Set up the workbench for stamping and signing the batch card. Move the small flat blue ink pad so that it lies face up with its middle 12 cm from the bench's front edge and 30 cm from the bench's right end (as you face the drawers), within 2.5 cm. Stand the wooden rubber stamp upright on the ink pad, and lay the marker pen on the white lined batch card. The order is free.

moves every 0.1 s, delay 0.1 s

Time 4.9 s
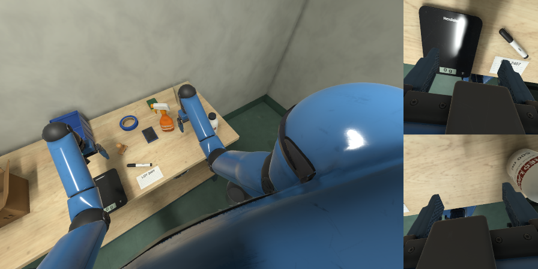C555 R485682382500600500584500554094e519644313 L382674325500600500584500554094e421638259

hold
R490502496501500501500
R474506489502500501500
R461508486504500503500
R453510487507500505500
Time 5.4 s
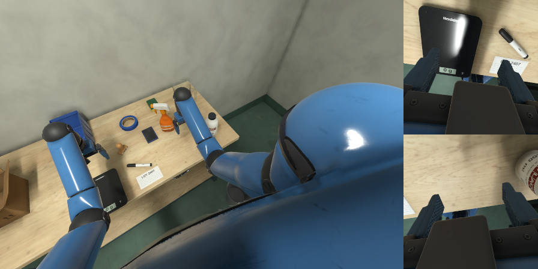C555 R475684379498600503584500554094e516645310 L382674325500600500584500554094e420638259

R450511490510500506500
R449510494511500507500
R449510499511500507500
R450510505511500507500
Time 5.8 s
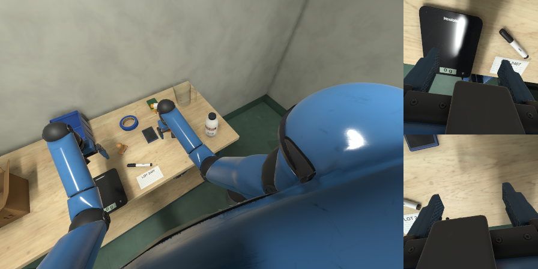C555 R453689376489598519584499554094e510645305 L382674326500600500584500554094e421638260

R449509509510500508500
R449509513510500507500
R454508515508500505500
R461507515506500504500
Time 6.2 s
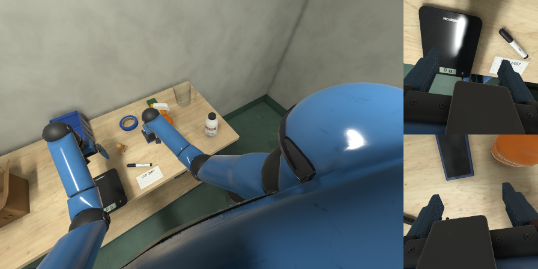C555 R431694381480593532584499554094e500640307 L382674325500600500584500554094e420638259

R474504511
R490501505
R499499502
hold
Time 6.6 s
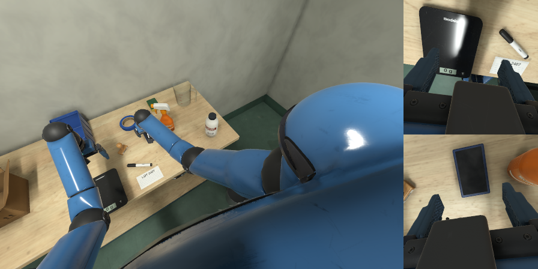C555 R424695384479592534584500554094e496636310 L382674325500600500584500554094e421638259

hold
hold
hold
R500505500e501507499 L500505500e500506500
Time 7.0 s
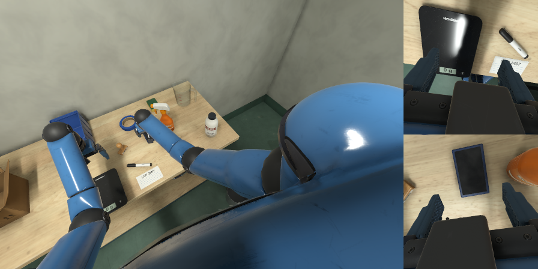C555 R424695384478591534584500554094e496636310 L382674325500600500584500554094e420638259

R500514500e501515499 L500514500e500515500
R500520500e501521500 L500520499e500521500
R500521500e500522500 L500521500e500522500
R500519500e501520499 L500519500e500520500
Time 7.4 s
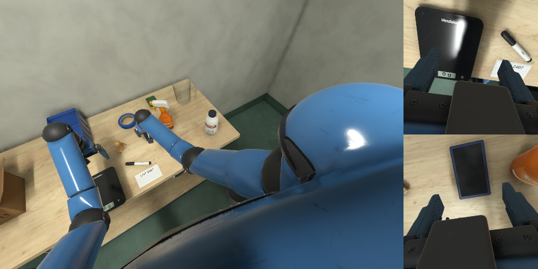C555 R424695384478591534584500554094e496636310 L382674325500600500584500554094e420638259

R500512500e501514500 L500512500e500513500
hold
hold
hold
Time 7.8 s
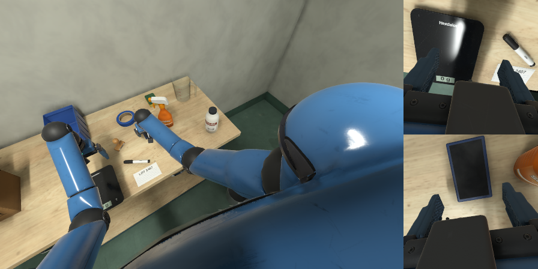C555 R424695384478591534584500554094e496636310 L382674325500600500584500554094e421638259

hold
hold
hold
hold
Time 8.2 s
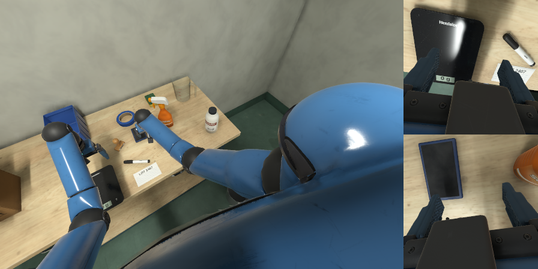C555 R424695384478591534584500554094e496636310 L382674325500600500584500554094e420638259

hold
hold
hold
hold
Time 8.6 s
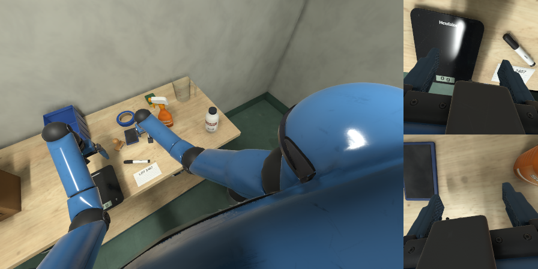C555 R424695384478591534584500554094e496636310 L382674325500600500584500554094e420638260

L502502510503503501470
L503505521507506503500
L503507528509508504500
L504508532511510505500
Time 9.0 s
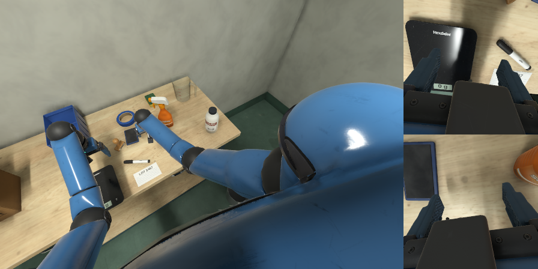C555 R424695384478591534584500554094e496636310 L383676333497600508588499548076e422638261

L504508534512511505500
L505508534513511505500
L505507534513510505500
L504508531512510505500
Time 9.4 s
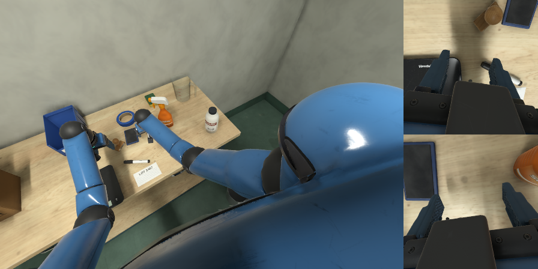C555 R424695384478591534584500554094e496636310 L384680348492596527595498532064e424638262

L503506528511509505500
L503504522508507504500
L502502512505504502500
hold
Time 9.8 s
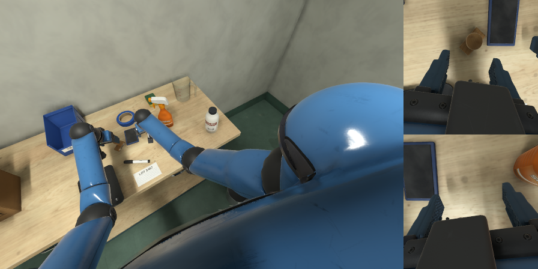C555 R424695384478591534584500554094e496636310 L386682358491592539597500522064e425638263

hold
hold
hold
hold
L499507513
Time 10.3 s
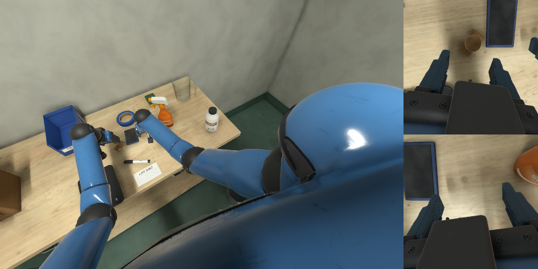C555 R424695384478591534584500554094e496636310 L385682358491591540598500522064e425638263

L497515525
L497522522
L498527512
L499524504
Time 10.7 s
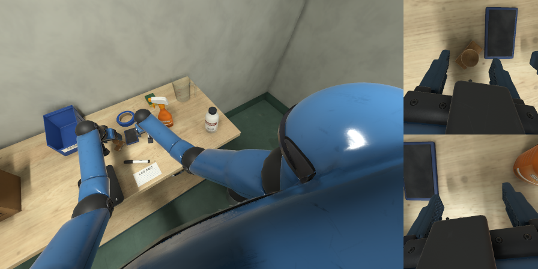C555 R424695384478591534584500554094e496636310 L384690365491591539597500522064e422631270

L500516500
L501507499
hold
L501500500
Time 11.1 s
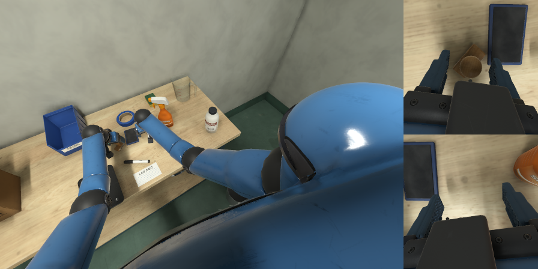C555 R424695384478591534584500554094e496636310 L384696366491591540598500522064e422630271

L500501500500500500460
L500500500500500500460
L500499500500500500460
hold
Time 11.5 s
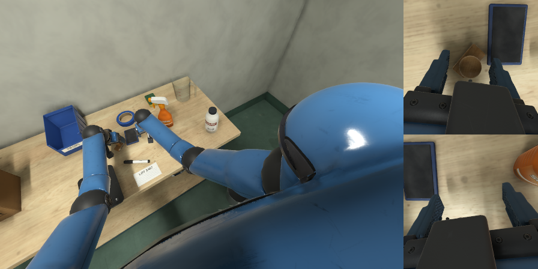C555 R424695384478591534584500554094e496636310 L384696366491591540598500522062e422630270

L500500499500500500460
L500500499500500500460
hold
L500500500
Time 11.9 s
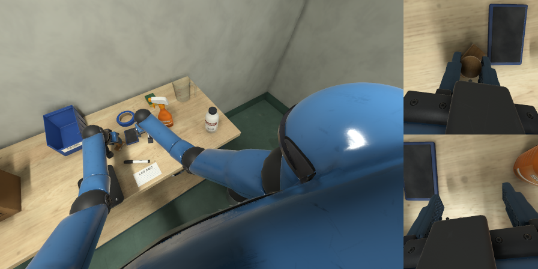C555 R424695384478591534584500554094e496636310 L384696366491591540598500522030e422630271

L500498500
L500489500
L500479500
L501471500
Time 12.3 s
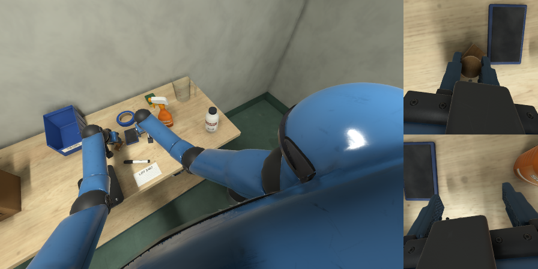C555 R424695384478591534584500554094e496636310 L384693366491591540598500522029e423631270

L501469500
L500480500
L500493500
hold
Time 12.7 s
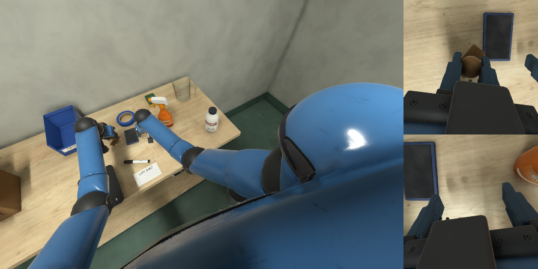C555 R424695384478591534584500554094e496636310 L384683366491591540598500522029e422631270

hold
R486491492502503501500 L486490491
R471481485503505502500 L472481482
R462474480504508502500 L464476476
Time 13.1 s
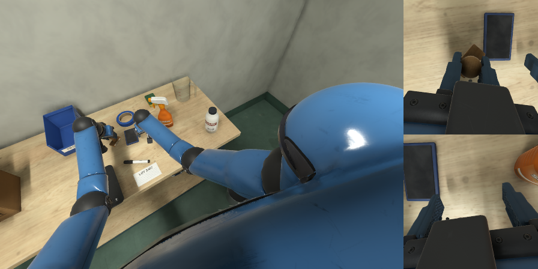C555 R420692381478591536586500552094e492634308 L380680363491591540598500522029e419632267

R460473479505510503500 L463475474
R463475481505508503500 L465477477
R470480484504506502500 L471481482
R483488491 L484488490
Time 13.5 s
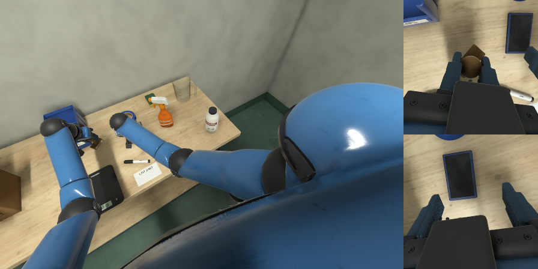C555 R404681374480587545591500541094e483629305 L365670354491591540598500522029e413631265

R496496498500501500500
hold
hold
R500500500
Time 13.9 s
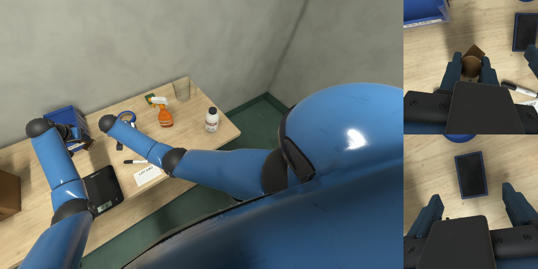C555 R401680372481587546592500539094e481627304 L362668352491591540598500522029e412631264

R499504499e500505500 L499505499e500505500
R499512499e500513500 L499513499e500513500
R500521500e500520500 L500520499e500519500
R500524501e500521500 L501523500e501522500
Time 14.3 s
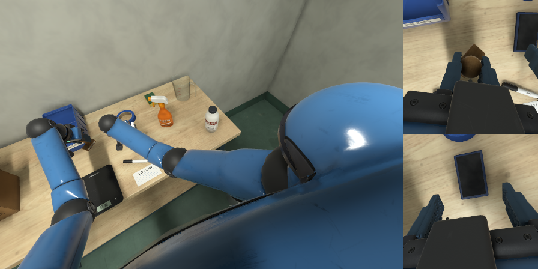C555 R401680372481587546592500539094e481629305 L362668352491591540598500522029e412632265

R501524501e500521500 L501524501e500521500
R501520500e500521500 L501521500e500520500
R500514499e500521500 L500514499e499519501
R500505499 L500505499
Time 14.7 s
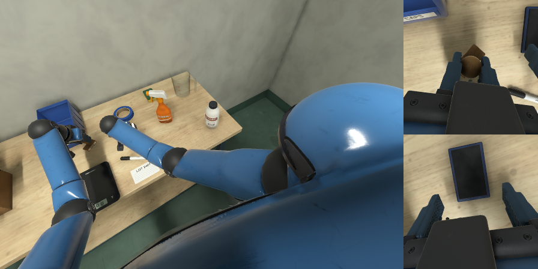C555 R401681372481587546592500539094e481629304 L362669352491591540598500522029e412632264

hold
hold
hold
hold
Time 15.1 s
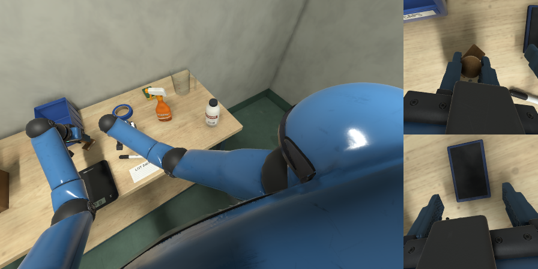C555 R401679372481587546592500539094e481627304 L362668352491591540598500522029e412631264

R495512510
R492523519
R495523514
R499519505
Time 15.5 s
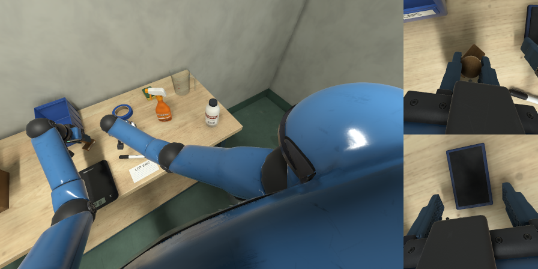C555 R399686377481587546592500539094e476620309 L362668352491591540598500522029e412631264

R500511500
hold
hold
R501500499500500500460
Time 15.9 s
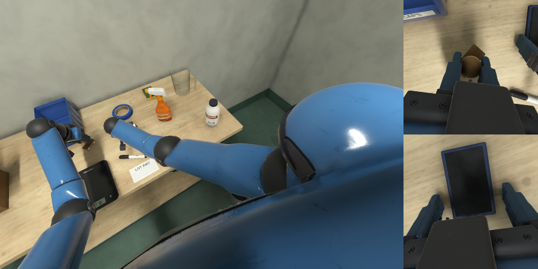C555 R399690378481587546592500539094e476618310 L362668352491591540598500522029e412631264

R500500500500500500460
R500500500500500500460
R500499500500500500460
R501500499500500500460
